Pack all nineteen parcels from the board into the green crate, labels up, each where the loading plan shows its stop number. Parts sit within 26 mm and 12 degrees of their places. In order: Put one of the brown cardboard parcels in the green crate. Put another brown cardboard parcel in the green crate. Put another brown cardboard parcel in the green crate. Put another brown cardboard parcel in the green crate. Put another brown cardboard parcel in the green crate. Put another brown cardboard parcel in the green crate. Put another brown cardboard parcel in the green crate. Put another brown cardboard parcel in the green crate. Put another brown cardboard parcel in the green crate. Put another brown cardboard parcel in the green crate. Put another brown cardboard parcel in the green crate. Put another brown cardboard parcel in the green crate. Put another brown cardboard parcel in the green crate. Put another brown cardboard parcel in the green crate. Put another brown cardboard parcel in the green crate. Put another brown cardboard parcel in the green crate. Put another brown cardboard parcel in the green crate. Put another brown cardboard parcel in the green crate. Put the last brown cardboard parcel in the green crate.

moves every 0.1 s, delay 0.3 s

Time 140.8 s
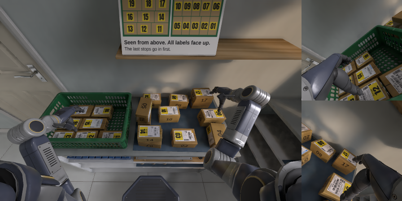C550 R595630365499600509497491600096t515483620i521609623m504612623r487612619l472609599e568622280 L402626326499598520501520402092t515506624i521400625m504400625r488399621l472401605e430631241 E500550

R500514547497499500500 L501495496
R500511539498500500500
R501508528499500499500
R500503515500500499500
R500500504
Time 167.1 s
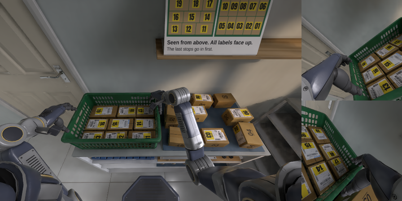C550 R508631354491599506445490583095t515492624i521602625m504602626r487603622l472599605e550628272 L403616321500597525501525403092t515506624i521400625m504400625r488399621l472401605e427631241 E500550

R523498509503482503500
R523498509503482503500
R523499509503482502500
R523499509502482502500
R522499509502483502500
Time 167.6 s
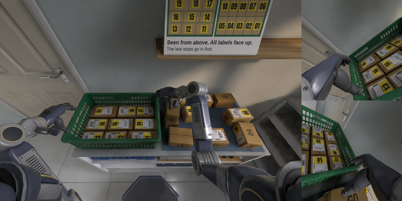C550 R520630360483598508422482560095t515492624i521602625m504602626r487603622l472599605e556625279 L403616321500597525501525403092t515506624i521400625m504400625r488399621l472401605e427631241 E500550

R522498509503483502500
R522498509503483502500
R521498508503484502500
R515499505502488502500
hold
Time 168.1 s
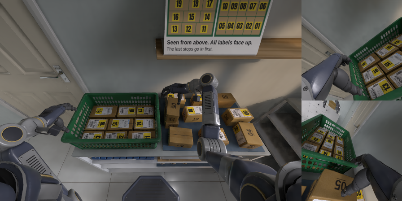C550 R531630365477597506407477530095t515492624i521602625m504602626r487603622l472599605e562617290 L403616321500597525501525403092t515506624i521400625m504400625r488399621l472401605e427631240 E500550

hold
hold
R500499499
R500501499
R499510499
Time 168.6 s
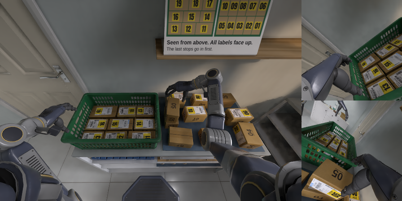C550 R536629367474597505405474516095t515492624i521602625m504602626r487603622l472599605e565613294 L403616321500597525501525403092t515506624i521400625m504400625r488399621l472401605e427631240 E500550

R498520498
R499524498
R500524499
R501522499
R501518499
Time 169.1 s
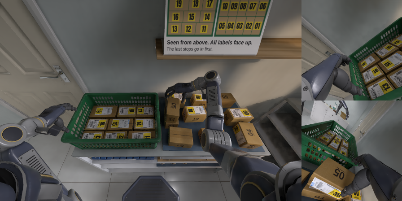C550 R536635367474597505405474516095t515492624i521602625m504602626r487603622l472599605e564615292 L403616321500597525501525403092t515506624i521400625m504400625r488399621l472401605e427631240 E500550

R502510499
R503503498
hold
hold
Rt500504500i500501499m500497499r500496500l500496502
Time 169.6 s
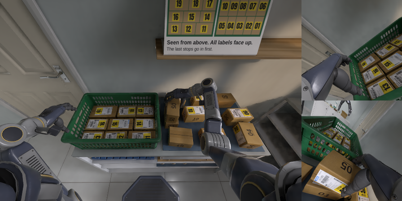C550 R536645367474597505405474516095t515492624i521602625m504602626r487603622l472599605e564616290 L403616321499597525501525403092t515506624i521400625m504400625r488399621l472401605e427631240 E500550

Rt500505500m500496499r500495500l500495502
Rt500505500m500495500r500495500l500495502
Rt500504500m500494501r500495500l500497501
Rt500505500m500494500r500495500l500494502
Rt500505500m500495500r500495500l500490502
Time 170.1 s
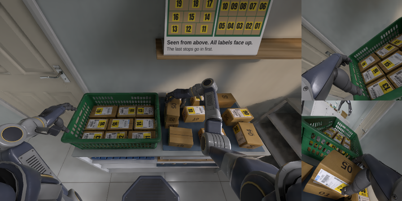C550 R536644367474597505405474517088t515497624i521602625m504598625r487598621l472594607e564616290 L403616321500597525501525403092t515506624i521400625m504400625r488399621l472401605e427631240 E500550

Rt500501501m500501500r500499500l500497501
Rt500514501i500496501m500498500r500499500l500507498
Rt500527500i500489502m500494500r500498500l500509497
Rt501535498i500485503m500491500r501495501l500505498
hold
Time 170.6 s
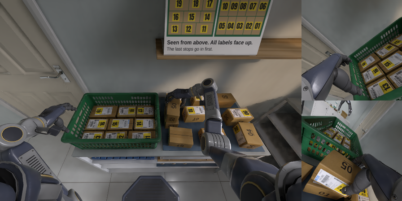C550 R537644367474597505405474516084t516499625i521601626m504595625r487595621l472590609e564616290 L403616321500597525501525403092t515506624i521400625m504400625r488399621l472401605e427631240 E500550

Rm500491500r501494501
Rr500496500
Rl499503499
hold
R500498499
R501488499
R500476498501501501500
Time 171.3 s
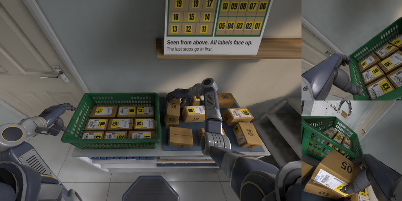C550 R537644367475597505405474517080t516501625i521599626m504593626r487594622l473593608e564616290 L403616321500597525501525403092t515506624i521400625m504400625r488399621l472401605e427631241 E500550

R497462494499504502500
R493453487495508503500
R489454482493511504500
R487461479491514506500
R487464478490515506500
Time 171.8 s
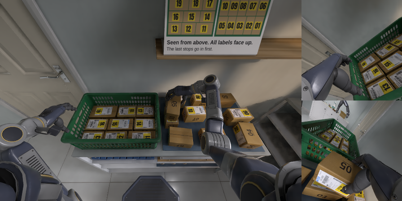C550 R536632365473596504406473521080t515500625i521598626m504593626r487594622l472595607e563616290 L403616321499597524501524403092t515506624i521400625m504400625r488399621l472401605e427630240 E500550

R487464477490515506500
R486464478491514506500
R486466478490514507500
R487470481490515507500
R487475485490515506500
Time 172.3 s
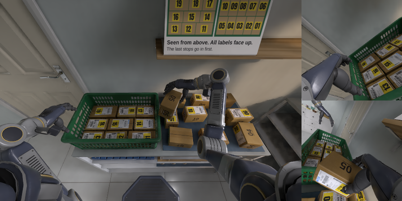C550 R528611354464593497418470549080t515500625i521598626m504593626r487594622l472595607e559620286 L403616321500597525501525403092t515506624i521400625m504400625r488399621l472401605e427631240 E500550

R487482490490515506500
R487488495490515506500
R487494498491514506500
R487498501491514506500
R486500502491515506500
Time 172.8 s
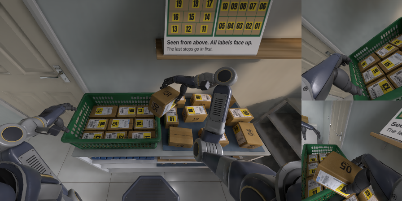C550 R520598346452588493439473575080t515500625i521598626m504593626r487594622l472595607e555621285 L403616321500597525501525403092t515506624i521400625m504400625r488399621l472401605e427631241 E500550

R486499502491515506500t503534497i499488502
R487499501491515506500
R487500501491515506500
R487500502491515506500
R487499502491514506500 L502499499t500504499i500496499m500496500r500496500l500495497
